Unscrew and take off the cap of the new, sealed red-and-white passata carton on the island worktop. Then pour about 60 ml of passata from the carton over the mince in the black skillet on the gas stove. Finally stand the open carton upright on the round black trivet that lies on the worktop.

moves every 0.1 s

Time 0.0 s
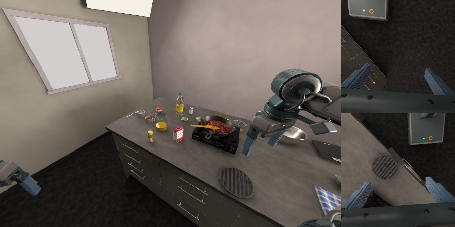C530 R575575317500600500405500469110e652551282 L379600293500600500405500469110e372484227

R500499498 L500499499500500500460
R497500504500501503500 L497499497502503501460
R491501512501503507500e499505504 L493498494504507501460
R484503523501506513500e498512508 L488497490508512502500
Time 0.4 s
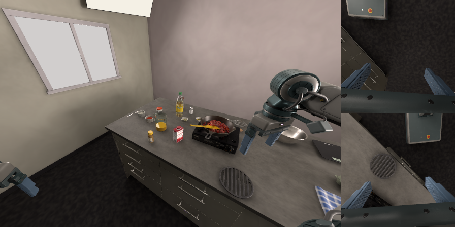C530 R573576319496600500404496471110e652551282 L378600292499600502404500473101e370485224

R477504531501508517500e499509505 L484497488510517503500
R474503537501511521500e498511508 L483499488512520504460
R472502539501512522500e494535518 L485500491513521504480
R472500541501513523500e487557530 L487502495513521505500
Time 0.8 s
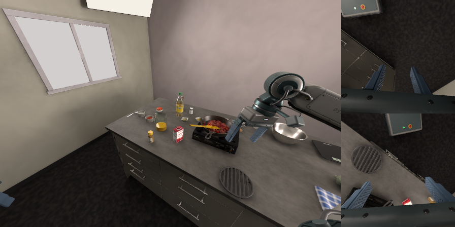C530 R566577331475597503405476482110e652556285 L373600289498599516400499494050e358499206

R472499543501513523500e481567535 L490503500513521505500
R472498544501513522500e479563533 L493504504513521506500
R472497544502513522500e476552528 L495504507513521506500
R472495542502513521500e477546524 L496505508513521506500
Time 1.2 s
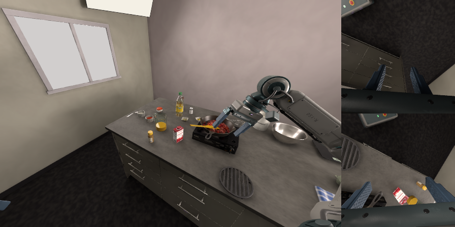C530 R557577345453588509412453494110e645575295 L370601290498595530402492517050e346525190

R472493541502512521500e478542521 L497505511512520506500e482607482
R472493540502512521500e477539520 L499506514512520506500e489597493
R473493542502512521500e475538519 L501507519512520508500e496582502
R474493545502512522500e474538518 L503507523512520509500
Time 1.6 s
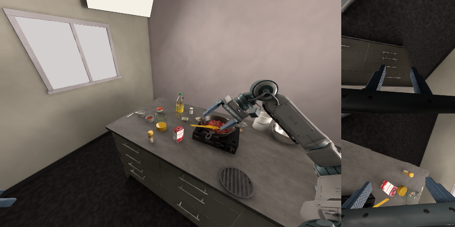C530 R548575359436574518425434504110e639588302 L370604296499590543409482537050e342557187

R474493546502512522500 L505506528512520509500
R473493545502512523500 L507505531511521509500
R472493544502512523500 L508505534510521510500
R472493544501512523500 L509504537510521511500
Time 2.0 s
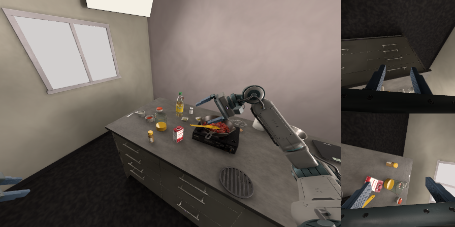C530 R539573374422556528445418511110e629600307 L372606306502584553422468553050e345590195

R473494544501511523500 L512503539509521511500
R475495545501511523500 L514502542509521511500
R475496544502511523500 L516502545508521512500
R475497543502511523500 L518501547508521512500
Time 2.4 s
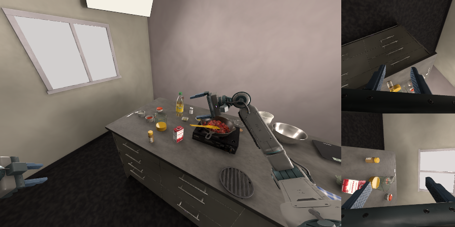C530 R531572388415535539469406515110e618611311 L376607319505579561441454566050e356616213

R475499542502511523500 L519500548507521513500
R475500541502511523500 L521499550506521513500
R476501539501512523500 L523498551505522513500
R476503538501512523500 L525497552504522513500
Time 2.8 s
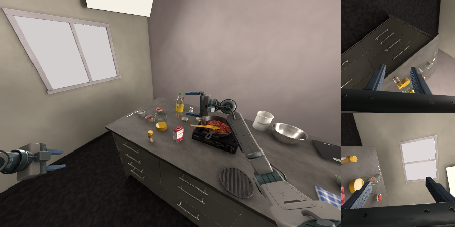C530 R523572401414513550495401516110e604622313 L383607335510576564465443574050e373631237

R477504536501512523500 L527496553503522514500
R477506534501512523500 L529494553502521514500
R478507533501512523500 L530493553502521514500
R479509531501513523500 L531492552501521514500
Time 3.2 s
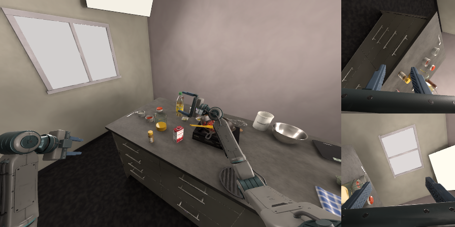C530 R516574413421491560522403514110e589632312 L392606352513577563492438578050e392635260

R480510528501513522500 L531492552500521515500
R481511526501514522500 L532491551499521515500
R483512523500514521500 L533491550499521515500
R484513521500514521500 L533490548498521515500
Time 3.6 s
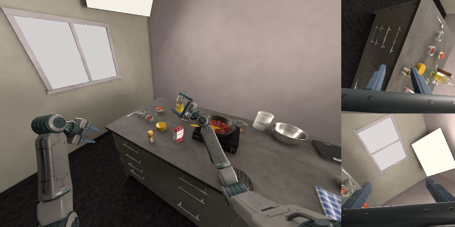C530 R510578422435473571546412508110e572639310 L402603369515579559520439577050e409630279

R485514518499515521500 L533489547498521515500
R487515516499515521500 L532488543497519515500
R488516514498515520500 L528488537497517513500
R490517512498516520500 L522490527498513511500
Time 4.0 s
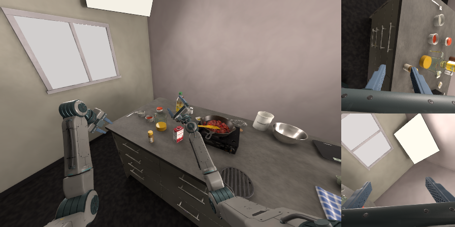C530 R506583428455461580566424500110e557644306 L412600383514584553545447572050e422620292

R492518510497516520500 L513493516
R493518507496516520500
R495519505495516519500
R496520503495516519500
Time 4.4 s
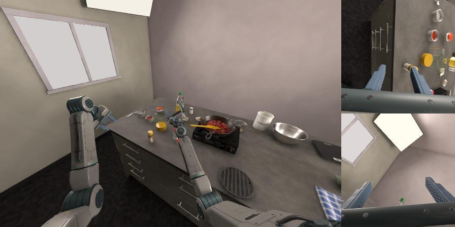C530 R504590431479457588579440490110e543645302 L414599386513584552550449570050e426617295

R498521502494516518500
R500522501494517518500
R501523500493516518500
R502525498492516518500
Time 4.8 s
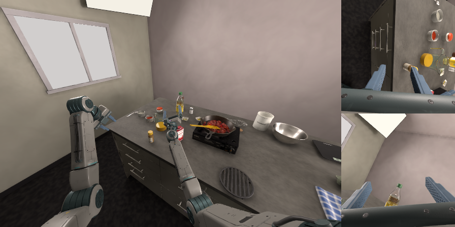C530 R504598431503461592587456478110e531645299 L414599386513584552550449570050e426617295

R503526497491516519500
R503527495491516518500
R504527494491516518500
R503529493490516518500
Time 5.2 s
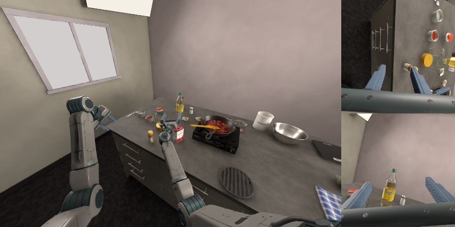C530 R505606430526473593590471466110e523643297 L414599386513584552550449570050e426617295

R503530492490515518500
R503531491489515518500
R503531490489515518500
R503530489489515518500
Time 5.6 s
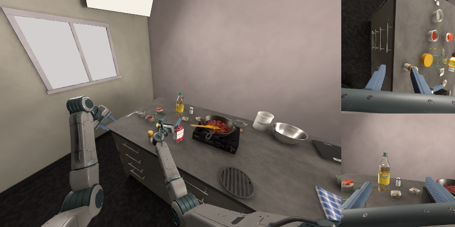C530 R506617428545491589587484454110e516640297 L414599386513584552550449570050e426617295

R501531488489515518500
R501531487489515518500
R500531486489516518500
R500529485490515517500
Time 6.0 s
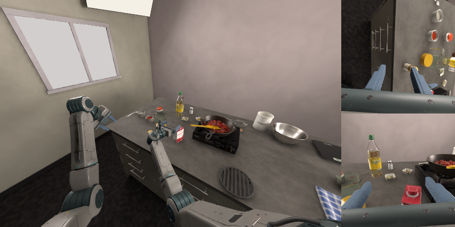C530 R506627424559511580581495441110e511637298 L414599386513584552550449570050e426617295

R500525485491514515500
R500519488493511511500
hold
R500504496498503503500
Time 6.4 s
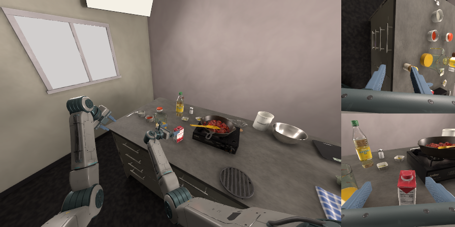C530 R506633421566523572574499433110e509634300 L414599386513584552550449570050e426617295

R500500498
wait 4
R501497498 L501498498
hold
hold
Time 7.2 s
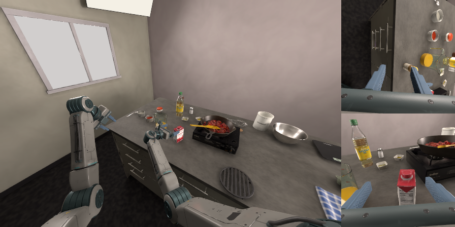C530 R506633421566524571574500432110e508634300 L414599385513584552550449570050e426617295

R501498499
L501498499
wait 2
R505505500500502501500
R510513501499504501500
R519526504498508502500
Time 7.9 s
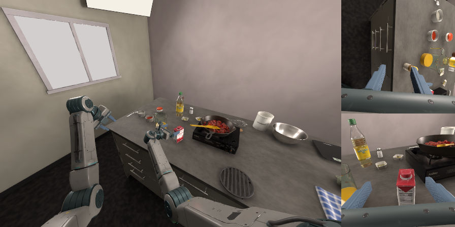C530 R507634421567525570573500431110e509634301 L414599385513584552550449570050e426617295

R526537507498511503500
R530540510498511503500
R531538513498509503500
R528529515
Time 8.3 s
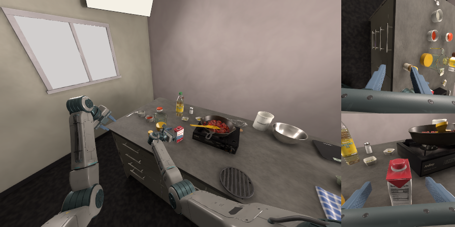C530 R515646424573528562565500424110e514632308 L414599385513584552550449570050e426617295

R525522515
R520515512
R514510509
R508505505
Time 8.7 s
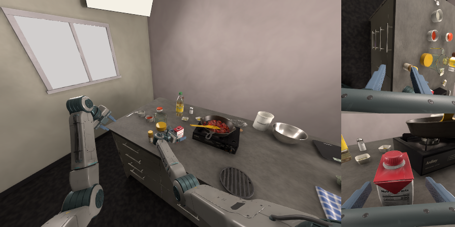C530 R522653428574529560563500422110e518630312 L414599385513584552550449570050e426617295

hold
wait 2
R501498499500500500496
hold
hold
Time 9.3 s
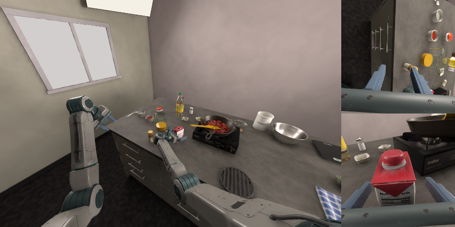C530 R523654429574529560563500422110e519629313 L414599385513584552550449570050e426617295

hold
R500498498500500500496
hold
R500498498500500500496
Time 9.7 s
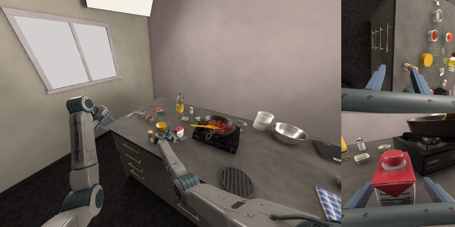C530 R523654429574529560563500422102e519629313 L414599385513584552550449570050e426617295

hold
R501499499500500500496
hold
R501498499500500500496
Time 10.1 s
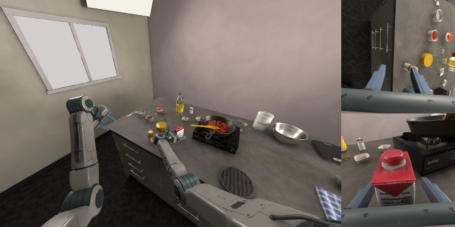C530 R523654429574529560563500422094e519629313 L414599385513584552550449570050e426617295

hold
R500498499500500500496
hold
R500499499500500500496
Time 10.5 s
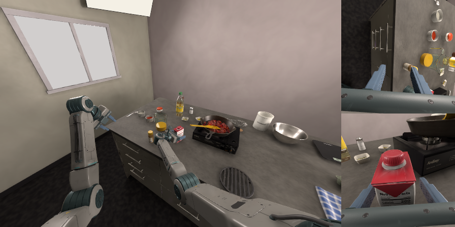C530 R523654429574529560563500422086e519629313 L414599385513584552550449570050e426617295

hold
R501498498500500500496
hold
R501498498500500500496
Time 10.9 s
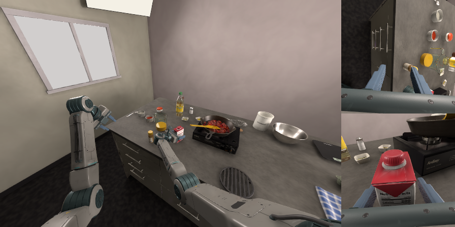C530 R523654429574529560563500422078e519629313 L414599385513584552550449570050e426617295

hold
R500498499500500500496
hold
R500498499501500500496
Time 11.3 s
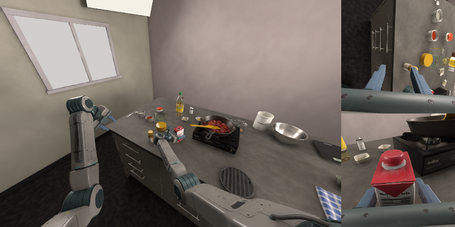C530 R523654429574529560563500422070e519629313 L414599385513584552550449570050e426617295

hold
R501499499500500501496
hold
R501498499500500500496
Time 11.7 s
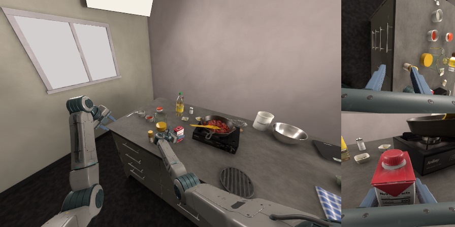C530 R523654429574530560563500422062e519629313 L414599385513584552550449570050e426617295

hold
R500498499500500500496
hold
R500499499500500500496
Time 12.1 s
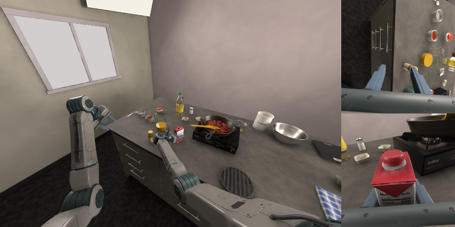C530 R523654429574530560563500422054e519629313 L414599385513584552550449570050e426617295

hold
R501498498500500500496
hold
R501498498500500500496
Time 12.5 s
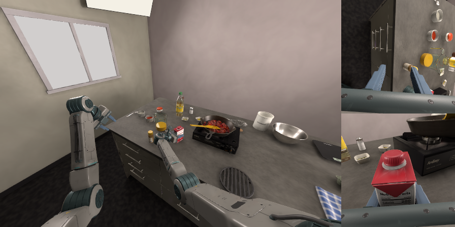C530 R523654429574530560563500422046e519629313 L414599385513584552550449570050e426617295

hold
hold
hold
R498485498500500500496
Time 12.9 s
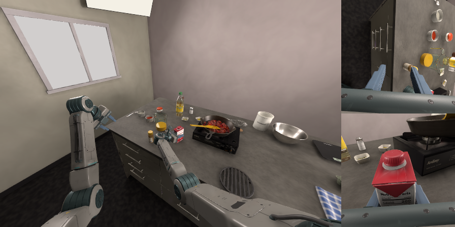C530 R523654429574530560563500422045e519629313 L414599385513584552550449570050e426617295

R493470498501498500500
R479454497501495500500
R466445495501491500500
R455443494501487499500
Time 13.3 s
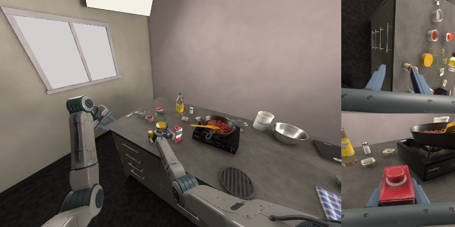C530 R518643429572530563566501425046e516630311 L414599385513584552550449570050e425617295

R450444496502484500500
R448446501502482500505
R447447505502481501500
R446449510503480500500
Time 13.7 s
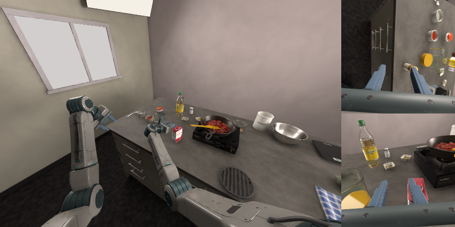C530 R502626429559529576579501438041e508628307 L414599385513584552550449570050e426617295

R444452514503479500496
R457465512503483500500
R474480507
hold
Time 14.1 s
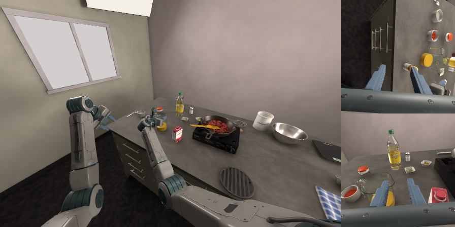C530 R487614433543526586589503454037e503624308 L414599385513584552550449570050e426617295

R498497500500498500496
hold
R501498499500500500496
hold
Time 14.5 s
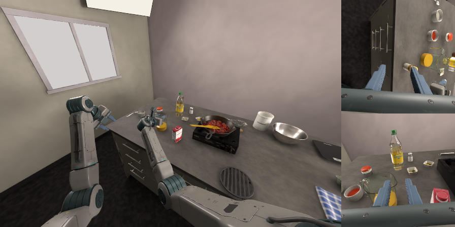C530 R486614433542526587590503456029e503624308 L414599385513584552550449570050e426617295

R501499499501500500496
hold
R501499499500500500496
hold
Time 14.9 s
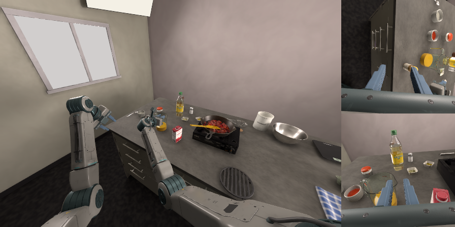C530 R486614433542526587590503456021e503624308 L414599385513584552550449570050e426617295

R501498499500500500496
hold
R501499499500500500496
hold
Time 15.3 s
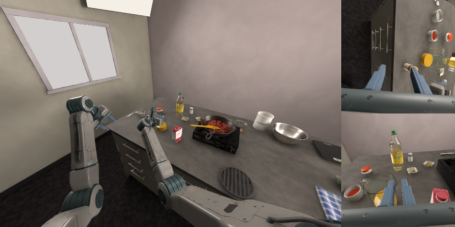C530 R486614433542526587590503456013e503624308 L414599385513584552550449570050e426617295

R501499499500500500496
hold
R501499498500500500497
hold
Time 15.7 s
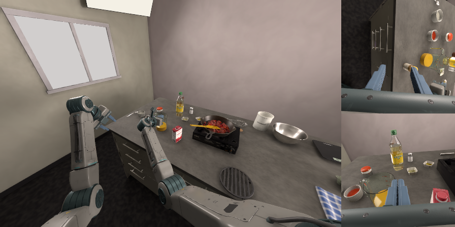C530 R486614433542526587590503456001e503624308 L414599385513584552550449570050e426617295

R502500498500500500540
R505503496500502500540
R511509492500505500540
R521519485499509500540
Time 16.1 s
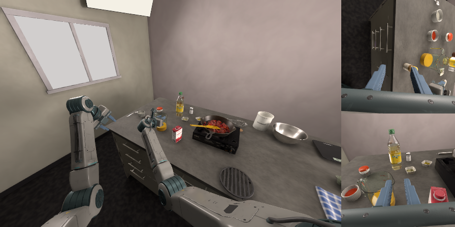C530 R488616432545526586588503453035e503625307 L414599385513584552550449570050e426617295

R529527479499513500540
R535534475498515500540
R537537472498517500540
R537537472498517500540
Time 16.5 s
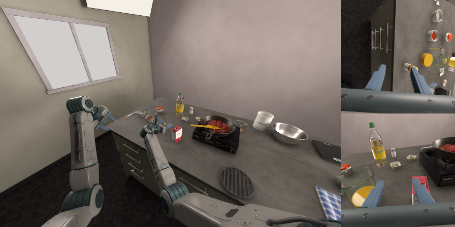C530 R498627425558528577580502440069e505630303 L414599385513584552550449570050e426617295

R535534474498516500540
R528527479498513500531
R520519485499510500500
R512510491
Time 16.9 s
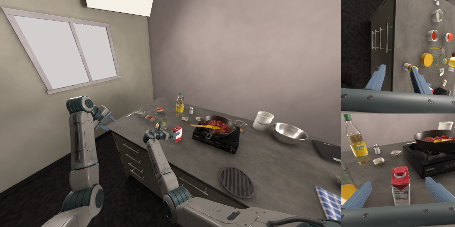C530 R506636418568529568571501429110e508633300 L414599385513584552550449570050e426617295

R506504495
hold
hold
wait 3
R503503502500500500496
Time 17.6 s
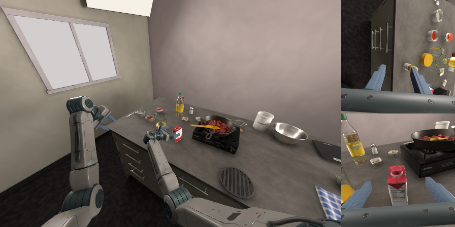C530 R507636418569529566569500428110e508634300 L414599385513584552550449570050e426617295

R506509506
R513519512
R518527518
R522532521499500500496
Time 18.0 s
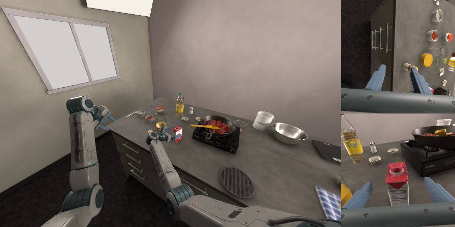C530 R511643422569529566569500428102e511634303 L414599385513584552550449570050e426617295

R523532522
R521527519499500500496
R518521516
R514514512500500500496
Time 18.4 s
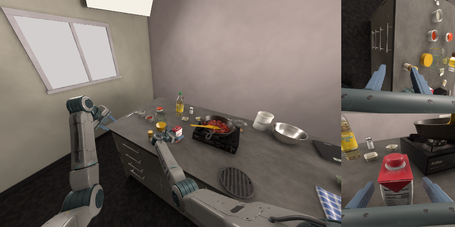C530 R517652428569529566569499428094e517632308 L414599385513584552550449570050e426617295

R510509508
R506504504500500500496
hold
R501500499500500500495
